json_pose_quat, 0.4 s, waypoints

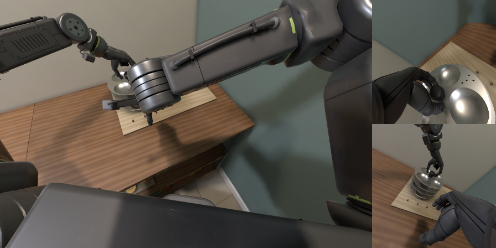R 360 154 184, -6 17 -98, 95 32 0, 64, tips 12 1 105, 18 77 105, 3 77 105, -11 78 102, -23 77 91. L 560 314 155, -1 2 -100, -65 76 2, 37, tips 13 -15 104, 20 -64 105, 5 -64 105, -8 -35 49, -19 -35 45. Base. Camera 124 12 502, 55 7 -83, 13 -99 0
{"right": {"position": [0.360, 0.154, 0.184], "rotation": [0.073, -0.582, -0.808, -0.050], "gripper": 0.064, "thumb": [0.012, 0.001, 0.105], "index": [0.018, 0.077, 0.105], "middle": [0.003, 0.077, 0.105], "ring": [-0.011, 0.078, 0.102], "little": [-0.023, 0.077, 0.091]}, "left": {"position": [0.560, 0.314, 0.155], "rotation": [0.001, 0.346, -0.938, -0.011], "gripper": 0.037, "thumb": [0.013, -0.015, 0.104], "index": [0.020, -0.064, 0.105], "middle": [0.005, -0.064, 0.105], "ring": [-0.008, -0.035, 0.049], "little": [-0.019, -0.035, 0.045]}, "base": [0.000, 0.000, 0.000]}

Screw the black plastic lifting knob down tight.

{"right": {"position": [0.360, 0.154, 0.183], "gripper": 0.065, "middle": [0.003, 0.078, 0.105], "ring": [-0.010, 0.078, 0.102], "little": [-0.023, 0.079, 0.090]}, "left": {"position": [0.559, 0.311, 0.155], "rotation": [0.000, 0.734, -0.679, -0.002], "gripper": 0.036, "middle": [0.005, -0.063, 0.105], "ring": [-0.008, -0.034, 0.054], "little": [-0.018, -0.033, 0.049]}}
